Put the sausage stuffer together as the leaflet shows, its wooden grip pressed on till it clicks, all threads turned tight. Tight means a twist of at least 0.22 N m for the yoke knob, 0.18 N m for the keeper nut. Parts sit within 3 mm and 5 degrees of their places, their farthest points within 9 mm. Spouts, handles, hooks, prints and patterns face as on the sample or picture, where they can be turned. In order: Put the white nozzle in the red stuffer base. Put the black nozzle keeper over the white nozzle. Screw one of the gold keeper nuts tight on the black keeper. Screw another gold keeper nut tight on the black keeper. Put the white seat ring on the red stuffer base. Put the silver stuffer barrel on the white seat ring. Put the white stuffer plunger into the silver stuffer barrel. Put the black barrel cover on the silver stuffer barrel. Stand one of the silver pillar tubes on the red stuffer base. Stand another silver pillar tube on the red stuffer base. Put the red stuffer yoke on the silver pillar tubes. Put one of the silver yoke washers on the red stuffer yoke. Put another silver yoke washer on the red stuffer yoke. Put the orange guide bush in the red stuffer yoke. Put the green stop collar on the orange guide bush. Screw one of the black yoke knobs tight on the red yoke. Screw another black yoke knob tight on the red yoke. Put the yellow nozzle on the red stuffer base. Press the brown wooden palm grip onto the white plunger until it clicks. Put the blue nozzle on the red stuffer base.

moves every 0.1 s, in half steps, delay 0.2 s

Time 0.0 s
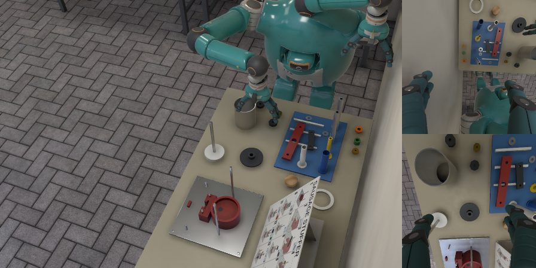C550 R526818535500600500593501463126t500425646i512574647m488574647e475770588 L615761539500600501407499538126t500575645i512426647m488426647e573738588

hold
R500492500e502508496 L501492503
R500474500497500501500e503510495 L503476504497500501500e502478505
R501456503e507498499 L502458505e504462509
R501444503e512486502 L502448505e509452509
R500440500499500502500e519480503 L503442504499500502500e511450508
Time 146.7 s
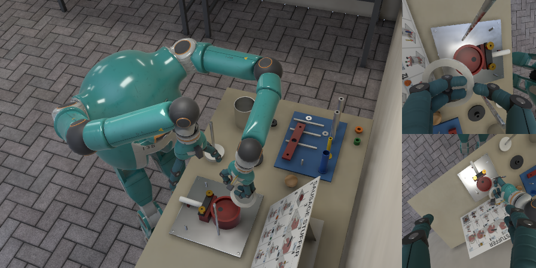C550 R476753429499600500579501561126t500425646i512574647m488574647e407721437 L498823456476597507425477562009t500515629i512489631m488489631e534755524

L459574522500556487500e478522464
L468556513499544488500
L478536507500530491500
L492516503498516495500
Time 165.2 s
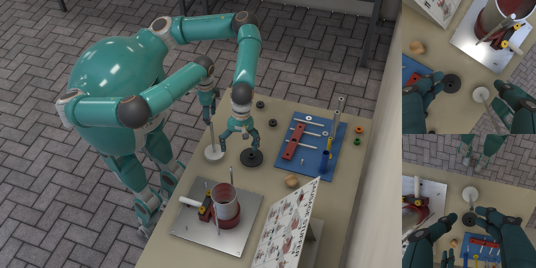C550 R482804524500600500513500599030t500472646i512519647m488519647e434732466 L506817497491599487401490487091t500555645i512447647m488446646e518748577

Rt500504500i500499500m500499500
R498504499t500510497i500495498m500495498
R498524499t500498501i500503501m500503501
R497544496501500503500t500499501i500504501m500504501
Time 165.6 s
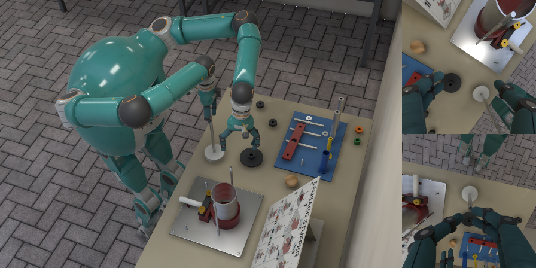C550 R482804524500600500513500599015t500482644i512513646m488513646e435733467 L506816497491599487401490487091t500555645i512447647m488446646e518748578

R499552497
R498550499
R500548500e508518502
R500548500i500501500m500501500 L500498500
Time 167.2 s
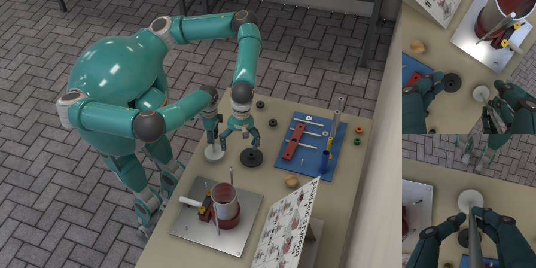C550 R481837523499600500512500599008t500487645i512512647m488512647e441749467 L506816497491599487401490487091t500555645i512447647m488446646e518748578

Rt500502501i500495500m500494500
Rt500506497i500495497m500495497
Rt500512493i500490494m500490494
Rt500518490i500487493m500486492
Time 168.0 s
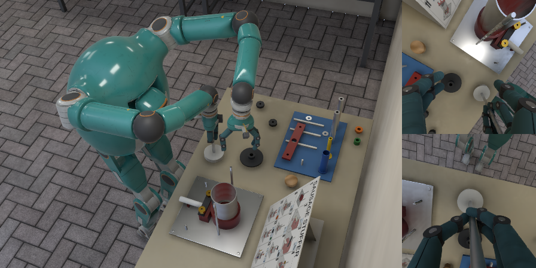C550 R481837523499600500512500599000t500494643i512503644m488505645e441749467 L506816497491599487401490487091t500555645i512447647m488446646e518748578

Rt500513493m500491496
hold
hold
R498470499
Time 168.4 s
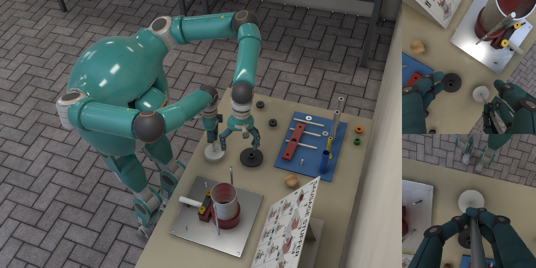C550 R481837523499600500512500599000t500495643i512503644m488502644e441749467 L506816497491599487401490487091t500555645i512447647m488446646e518748578

R496440495500502500500
R488418480500510500500
R477408466500518500500e458442469
R472402458500522500500e447436463
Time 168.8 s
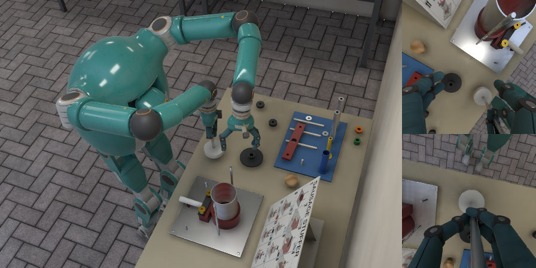C550 R480828522499600500514500599000t500495643i512503644m488501644e440746466 L506816497491599487401490487091t500555645i512447647m488446646e518748578

R471400456500524500500e443442463
R471402456500524500500e441448467
R473402452500522500500e440450473
R479412441502524501500e439462470
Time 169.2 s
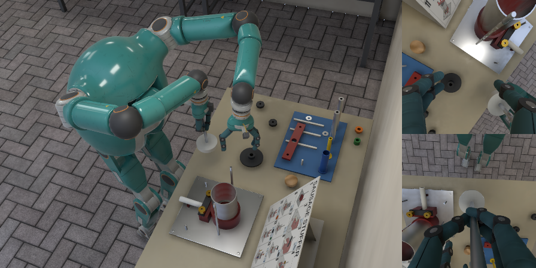C550 R475807513500600500531500595000t500495643i512503644m488501644e429733458 L506816497491599487401490487091t500555645i512447647m488446646e518748578

R484424426502526501500e438472467
R493444410499526502500
R502464397499526502500
R514484392500524500500
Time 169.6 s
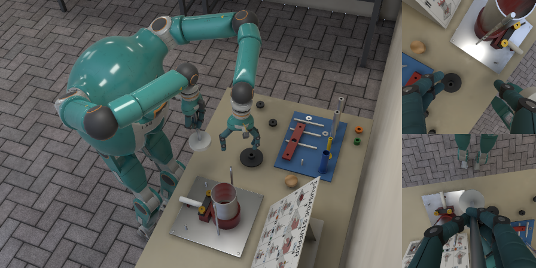C550 R470789499500600501548499588000t500495643i512503644m488501644e415725451 L506816497491599487401490487091t500555645i512447647m488446646e518748578

R523498392498524499500
R534508396498524499500e490516484
R545512402498524499500e507514495
R556516410498524499500e526520502
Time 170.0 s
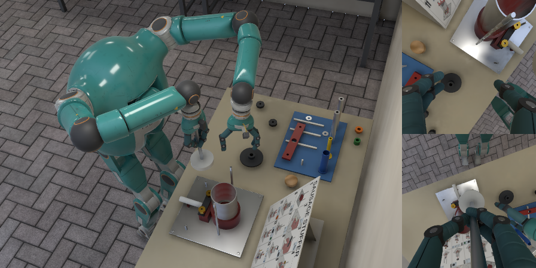C550 R474786475500600501564499577000t500495643i512503644m488501644e406727444 L506816497491599487401490487091t500555645i512447647m488446646e518748578

R564518421498522499500e541528508
R559520439500518500500e544528512
R546516459500512500500e535520514
R525508479498506499500
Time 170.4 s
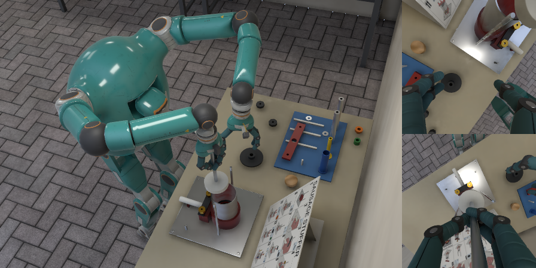C550 R486790456500600501576500565000t500495643i512503644m488501644e411732444 L506816497491599487401490487091t500555645i512447647m488446646e518748578

R507500495
hold
hold
hold
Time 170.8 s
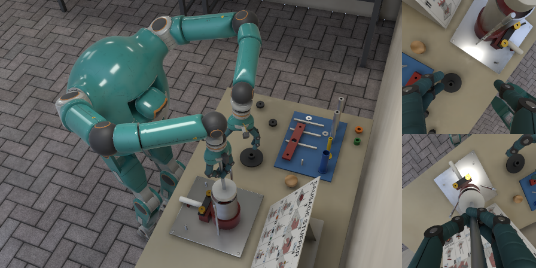C550 R490792452500600500579500562000t500495643i512503644m488501644e416735446 L506816497491599487401490487091t500555645i512447647m488446646e518748578

R499502502
R497506501
R497508501
R497508501
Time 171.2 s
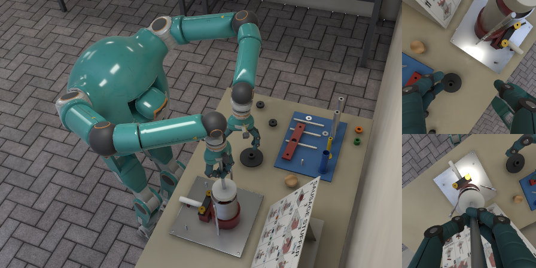C550 R490793452500600500579500562000t500495643i512503644m488501644e416735446 L506816497491599487401490487091t500555645i512447647m488446646e518748578

R499508502
R500510500
R500510500
R500510500
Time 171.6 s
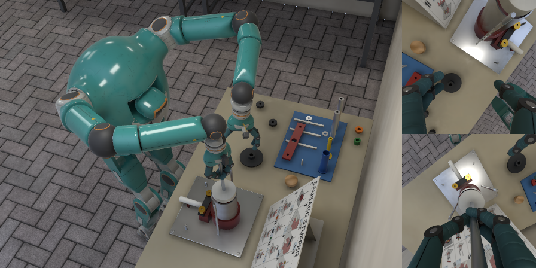C550 R490795452500600500579500562000t500495643i512503644m488501644e415736445 L506816497491599487401490487091t500555645i512447647m488446646e518748578

R500506500
hold
R500498500
hold
hold
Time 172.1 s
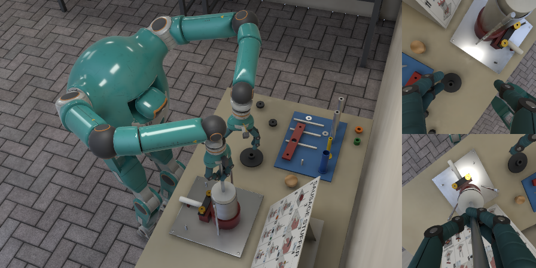C550 R490796452500600500579500562000t500495643i512502644m488501644e416737445 L506816497491599487401490487091t500555645i512447647m488446646e518748578

hold
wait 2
R499510502501500503500
R497524501
R498540499
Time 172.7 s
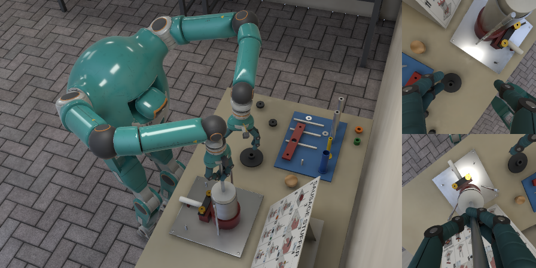C550 R490796452500600500579500562000t500495643i512502644m488501644e416737445 L506816497491599487401490487091t500555645i512447647m488446646e518748578

R498552499
R498560499
R498560499
R497560501e507522495
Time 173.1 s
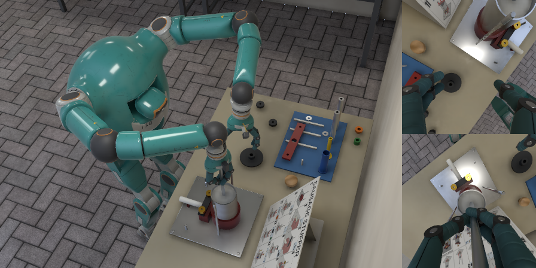C550 R490804452499600501579500562000t500495643i512502644m488501644e416740443 L506816497491599487401490487091t500555645i512447647m488446646e518748578

R500560500e506522497
R500560500e509526496
R498560499e507526495
R497552501
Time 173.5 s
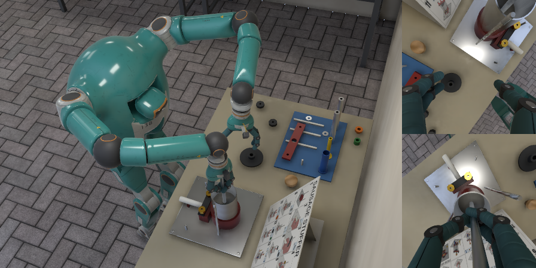C550 R490816452499600501579500562000t500495643i512502644m488501644e417744442 L506816497491599487401490487091t500555645i512447647m488446646e518748578

R497540501
R498526499
hold
R499516502501500503500
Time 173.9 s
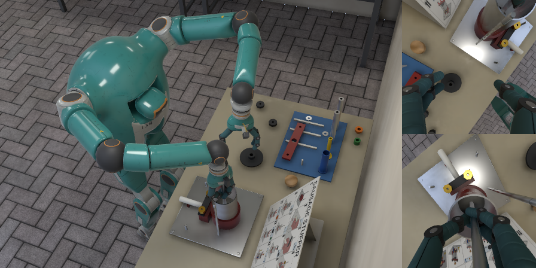C550 R490823452499600501579500562000t500496643i512502644m488501643e418749441 L506816497491599487401490487091t500555645i512447647m488446646e518748578

hold
hold
R501500498500500500500
hold
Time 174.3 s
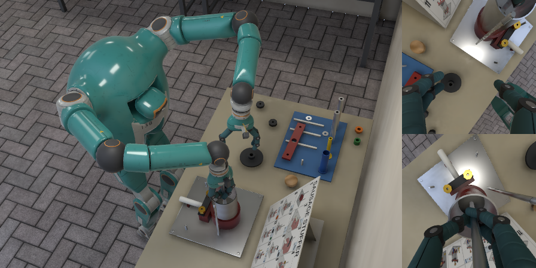C550 R490823452499600501579500562000t500496643i512502644m488501643e418749441 L505816497491599487401490487091t500555645i512447647m488446646e518748578

hold
hold
R500498500
hold
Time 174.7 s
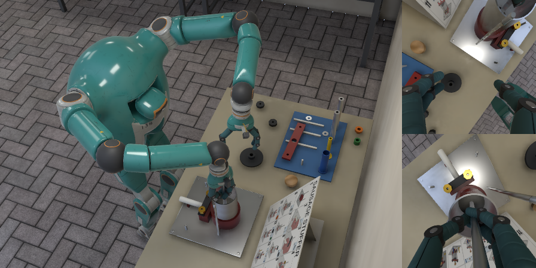C550 R490823452499600501579500561000t500496643i512502644m488501644e418749441 L506816497491599487401490487091t500555645i512447647m488446646e518748578

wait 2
R500500500 L501504503t500498500i500501500m500501500
R499510502t500508495i500494497m500496498 L508524515504500497500t500490500i500509500m500510500
R498518504499500502500t500496499i500505500m500507501 L516550533506500497500t500487500i500512500m500512500
R496518503t500484502i500517502m500518503 L523572546509500496500t500490500i500512500m500512500
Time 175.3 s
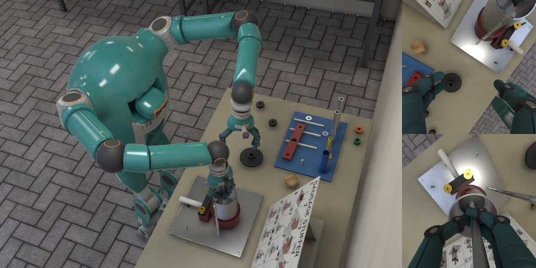C550 R490823452499600501579500562000t500496643i512502644m488501644e418749441 L506817497492599487401490487089t500553645i512447647m488447646e518748578

R496516503t500481503i500520503m500522504 L527584552512500495500i500512500m500512500
Ri500521504m500523504 L529588556510500494500t500497500i500512500m500512500
Ri500517503m500520503 L529584556510500494500t500496500i500512500m500512500
Rt500493502i500515503m500518503 L524570549510500494500t500489500i500511500m500511500
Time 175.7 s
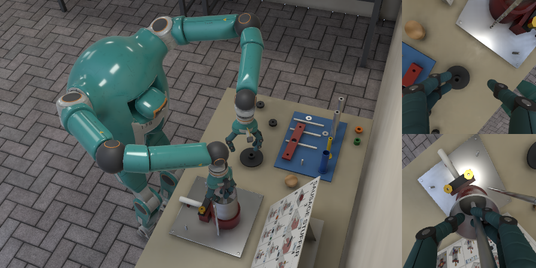C550 R489824452499600501579500561012t500483644i512513645m488512644e418749441 L511833507495600495401495487063t500542645i512462647m488462647e520753582

R496506500t500494502i500504501m500506501 L515552535507500495500t500488500i500505500m500505500e503514506
R495486497t500495502i500501500m500503500 L509528518t500488500i500504500m500505500
R493462496t500501500i500495499m500496499 Lt500495499i500506499m500506499
R492432494t500507498i500492498m500492498 Lt500498500i500502500m500502500
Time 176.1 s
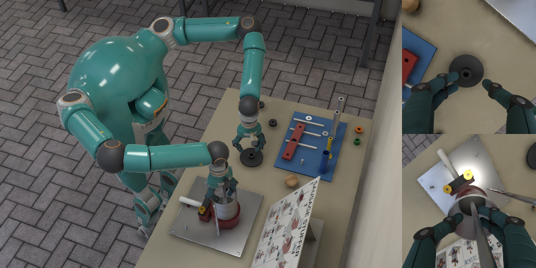C550 R489824452499600501579500562027t500481644i512525647m488525647e418749441 L516847517499600501401499486041t500531645i512473647m488473647e522759586

R492414494t500511496i500490497m500489497e486458506 Lt500494499i500505499m500504499
R496408495t500496501i500501500m500499500e490456511 Lt500485496i500510497m500510497
R498412499m500502501e495460513 L500502500t500499500i500501500m500501500
R500430500i500505502m500503502 Li500495501m500496501
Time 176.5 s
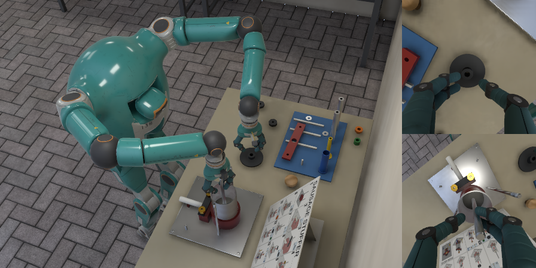C550 R488808451499600501579501562015t500486643i512518645m488519645e415743441 L516847517500600500401500486029t500524645i512478646m488478646e522759586

R500448500m500501501
R500474500i500501500 Lt500503501i500496501m500496501
Ri500499500m500499500
hold
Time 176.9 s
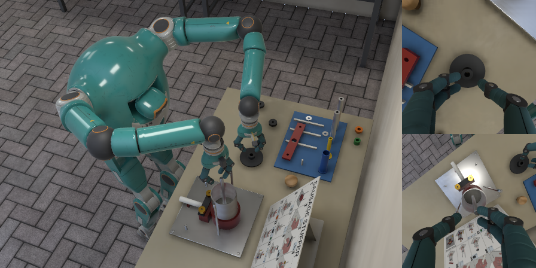C550 R488794451498600501579501561028t500478645i512523647m488522647e414737444 L516847517499600500401500486031t500525645i512476646m488477646e522759586

Ri500499500
R500500500
hold
L500514500
L500536500
L502550501
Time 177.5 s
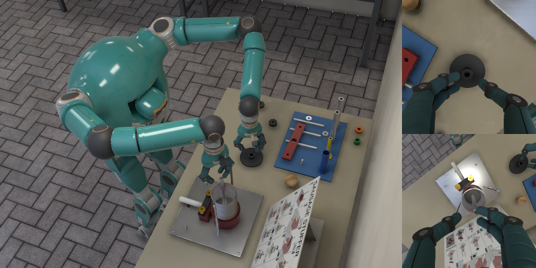C550 R488794451498600501579501561027t500478645i512522647m488522647e414736444 L516847517499600500401500486032t500525645i512476647m488476647e522759586

L502548501
L500534500t500496500i500505500m500505500
L500516500500502500500
Lt500496500i500505500m500505500
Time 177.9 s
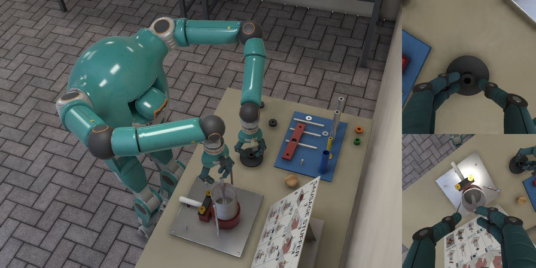C550 R488794451498600501579501561027t500478645i512522647m488521647e415736444 L516856517499600501401499486032t500525645i512476647m488476647e522765584

Lt500496500i500499500m500505500
Lt500496500m500505500
Lt500496500m500502500
Lt500501500i500501500m500501500
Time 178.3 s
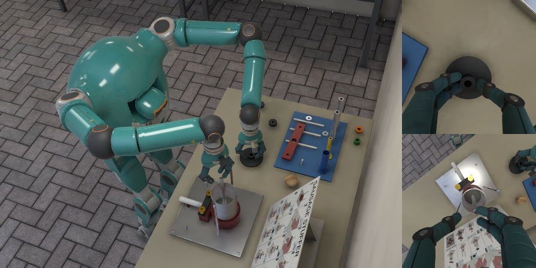C550 R488794451498600501579501561027t500478645i512522647m488521647e414736444 L516857517500600500401500487023t500520645i512478647m488481647e522766584

Lt500494498i500506499m500506498
Lt500488495i500511497m500511496
Lt500484493i500513496m500514495
Lt500485494i500510496
Lt500485494i500510496
Li500510497m500513496
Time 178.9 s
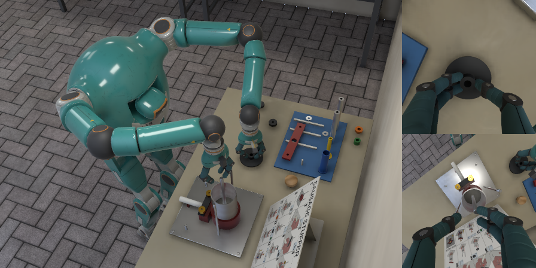C550 R488794451498600501579501561027t500478645i512522647m488521647e415736444 L516858517499600501401499487018t500518644i512481646m488483646e522766584

R500492500 L500490500
R500478500 L500466500
R500474500 L501438498500498500500
R500484500 L502418496
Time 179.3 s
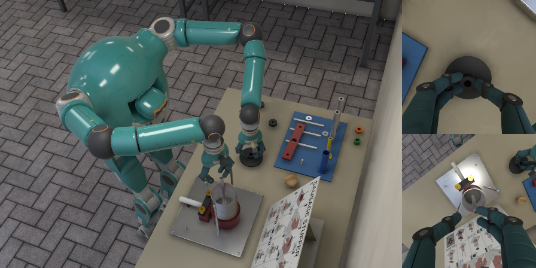C550 R488793451498600501579501561027t500478645i512522647m488521647e414736444 L516856517499600501401499487018t500517644i512481646m488483646e522765584

L503408495e494448511
R500502500 L505402494e493446510
L507400495e491450509
L507402495e491456509
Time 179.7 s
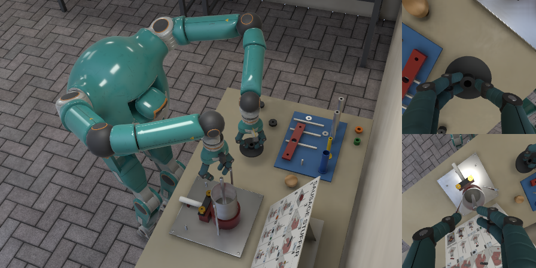C550 R488790451498600501579501561027t500478645i512522647m488521647e414735445 L517838516500600501401500486018t500517644i512481646m488483646e522756586

L505402494e489456508
L505404494e488458505
L505410494
L505428496
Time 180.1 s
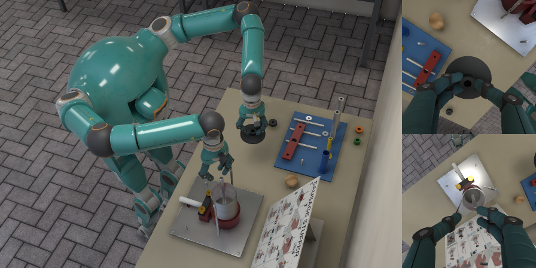C550 R488790451498600501579501561027t500478645i512522647m488521647e414735445 L518816515500600501401500487018t500517644i512481646m488483646e520746589

L504454497
L501480498
hold
hold
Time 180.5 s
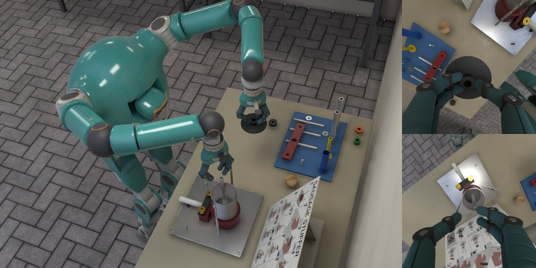C550 R488790451498600501579501561027t500478645i512522647m488521647e414735445 L519803514499600501401500486018t500517644i512481646m488483646e518740589

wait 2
B501501497
B505503487
B510506472
B515508458
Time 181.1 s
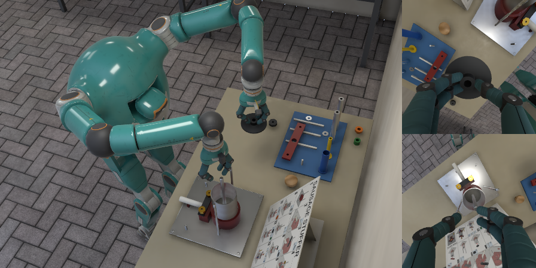C550 R487790450498600501579501561027t500478645i512522647m488521647e414735444 L519802514500600501401500487018t500517644i512481646m488483646e518740588

B520510446
B523512438
B525514432
B526514428
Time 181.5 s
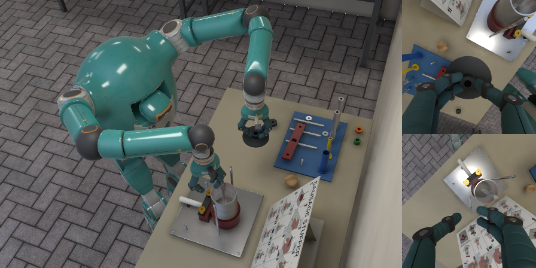C550 R480790438498600501587501549027t500478645i512522647m488521647e408735442 L520803496500600501400500501018t500517644i512481646m488483646e527740573

B526513429
B525513433
B522512439
B518510448
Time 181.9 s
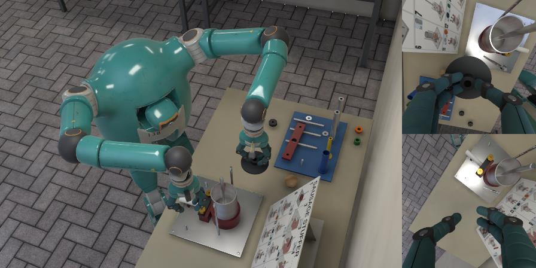C550 R465790421499600501596501530027t500478645i512522647m488521647e395735441 L516803469500600501403500522018t500517644i512481646m488483646e540740542

B514508460
B509505474
B504502488
hold
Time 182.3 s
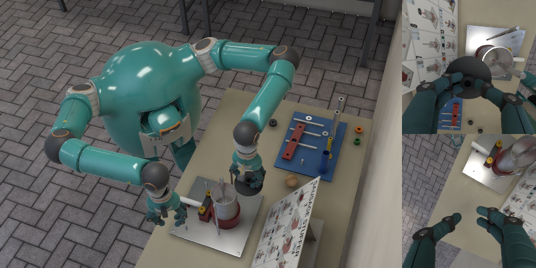C550 R452790411499600502599501515027t500478645i512522647m488521647e385735441 L511803451500600501407500537018t500517644i512481646m488483646e545740518

hold
hold
hold
hold
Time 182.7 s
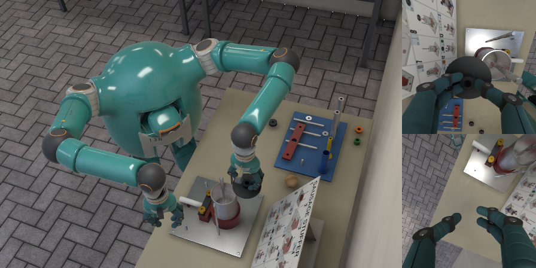C550 R451790411499600502599501514027t500478645i512522647m488521647e384735441 L510802450500600501407500538018t500517644i512481646m488483646e545740515

hold
hold
L497472501500506500500
L490444502500512500500
L475422505500516500500
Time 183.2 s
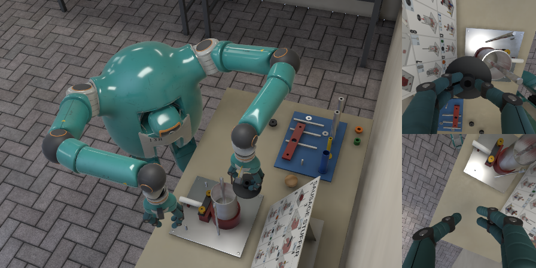C550 R451790410499600502599501514027t500478645i512522647m488521647e384735441 L510803450500600501407500538018t500517644i512481646m488483646e545740515

L457420509500520500500
L434452513498522499500
L417492515500522500500e475484483
L433520512499518502500
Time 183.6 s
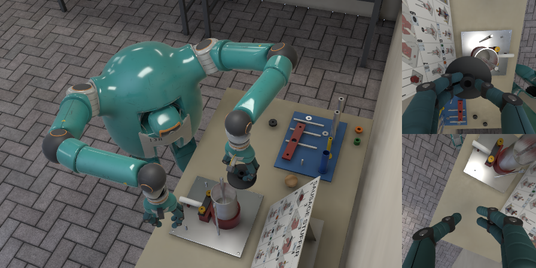C550 R451790410499600502599501514027t500478645i512522647m488521647e384735441 L505788451500600501412500548018t500517644i512481646m488483646e542734515

L462534507499512502500
L486526504
L497508501500502500500
hold
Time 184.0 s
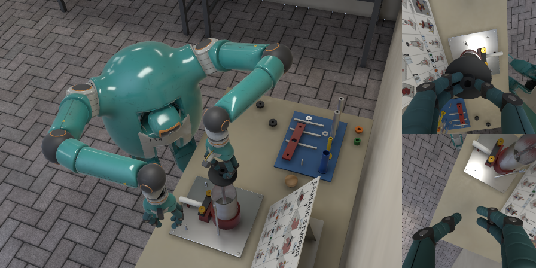C550 R451790410499600502599501514027t500478645i512522647m488521647e384735441 L491790454500600500420500560018t500517644i512481646m488483646e539733512

hold
hold
L500502500
L498506499501500498500t500486495i500511496m500514495
